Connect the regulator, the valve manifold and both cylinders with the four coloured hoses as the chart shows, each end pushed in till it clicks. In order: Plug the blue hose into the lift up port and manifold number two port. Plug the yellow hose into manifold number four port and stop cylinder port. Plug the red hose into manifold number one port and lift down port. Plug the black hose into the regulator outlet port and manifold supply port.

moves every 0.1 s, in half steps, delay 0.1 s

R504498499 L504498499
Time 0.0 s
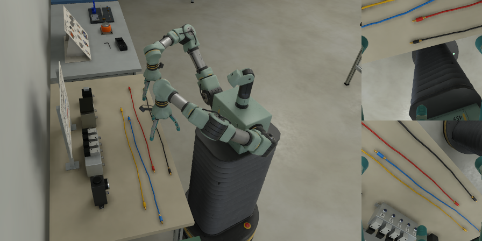C542 R478781617500600500551500414142t500418647i571541647m429541647e522722672 L493777539500600500449500586142t500582647i571459647m429459647e549733498

B500496495
B499485483
R501498504 B498471468
B497460455
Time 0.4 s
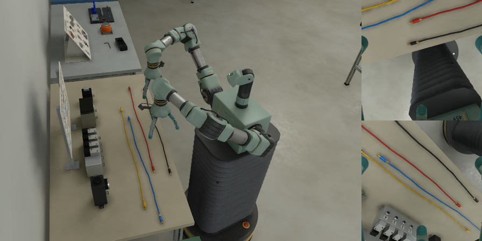C542 R478780622500600501548501412142t500418647i571541647m429541647e522723676 L491777544500600501452499588142t500582647i571459647m429459647e546733502

B496453447
B496451445
B496455450
B497464460
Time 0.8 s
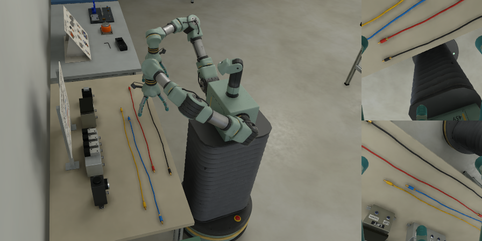C542 R477782662501600499533499406142t500418647i571541647m429541647e530723704 L477777583500600499466501594142t500582647i571459647m429459647e528733528

B498477473
hold
hold
hold
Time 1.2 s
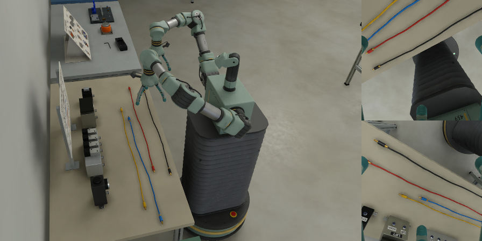C542 R480781677500600500527500404142t500418647i571541647m429541647e536722718 L475777598500600500473500596142t500582647i571459647m429459647e519733542

hold
hold
hold
hold
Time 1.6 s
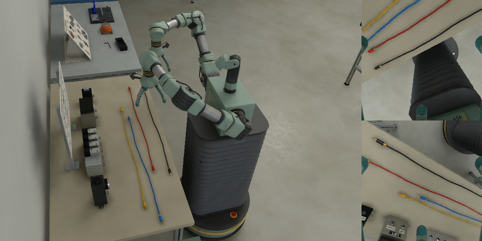C542 R480781676500600500527500404142t500418647i571541647m429541647e536723719 L475777597500600500472500596142t500582647i571459647m429459647e519733544

hold
hold
hold
hold
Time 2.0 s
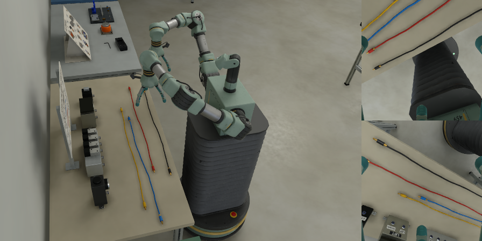C542 R480781675500600500527500404142t500418647i571541647m429541647e536722718 L475777596500600500472500596142t500582647i571459647m429459647e519733543

hold
hold
R504496501
R505496503
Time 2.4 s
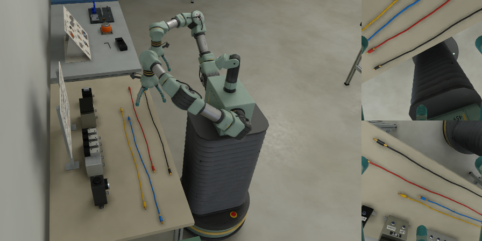C542 R480781676500600500527500404142t500418647i571541647m429541647e536722719 L475777597500600500472500596142t500582647i571459647m429459647e519733543

R507496510500502500500
R510498522499504502500 L503498497
R514498534499506502500
R518500541497506503500
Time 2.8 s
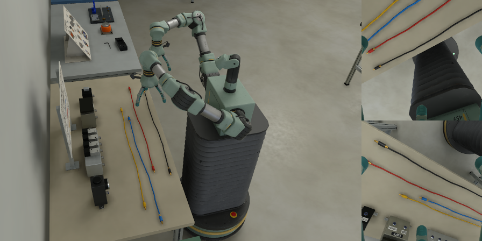C542 R480781678500600500526500404142t500418647i571541647m429541647e537723720 L475777596500600500472500596142t500582647i571459647m429459647e519733543

R522502548496508501500
R523504552496508501500
R526508557496508501500
R529512558494508500500e532546547
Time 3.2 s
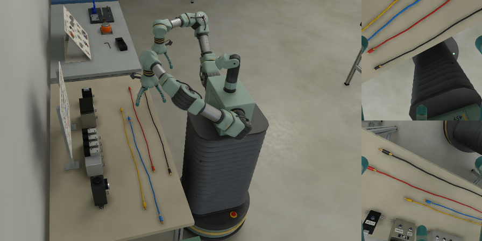C542 R483782686499600497522497403142t500418647i571541647m429541647e542727725 L475777597500600500472500596142t500582647i571459647m429459647e519733543

R531518560494508500500e533556551
R531526558491508498500e531564552
R532534555491506498500e529570550
R531538550489504497500e524576549
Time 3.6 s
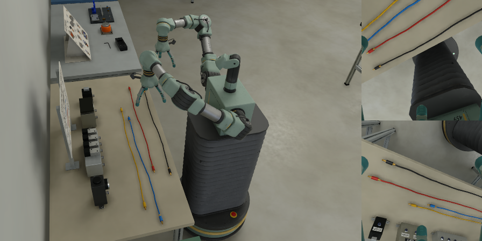C542 R488785696499600493518493402142t500418647i571541647m429541647e549735733 L475777597500600500472500596142t500582647i571459647m429459647e519733543

R530544541489500497500e517582547
R526548532489498497500e510586543
R522554521489494497500e500590537
R518556512489492497500e490594532
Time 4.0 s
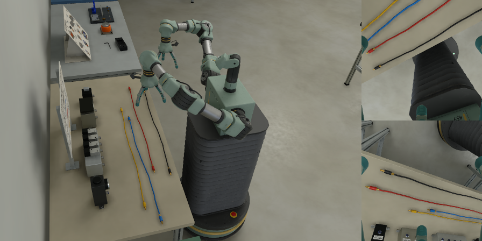C542 R492793702500599486517486403142t500418647i571541647m429541647e553749741 L475777597500600500472500596142t500582647i571459647m429459647e519733543

R513556501490488494500e478594527
R507554490491486496500e468590519
R500550479493482496500e456590514
R496546470493480498500e450584508
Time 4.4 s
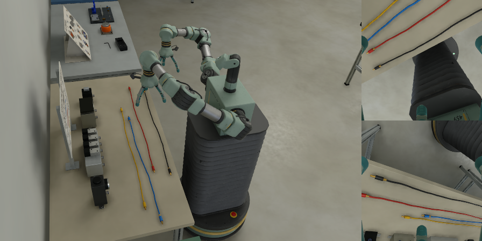C542 R494802703503598479523479405142t500418647i571541647m429541647e552764746 L475777597500600500472500596142t500582647i571459647m429459647e519733543

R492540463496476499500e440576500
R488534458498474501500e434566494
R485524452501472502500e426554488
R482518449503472503500e424542482
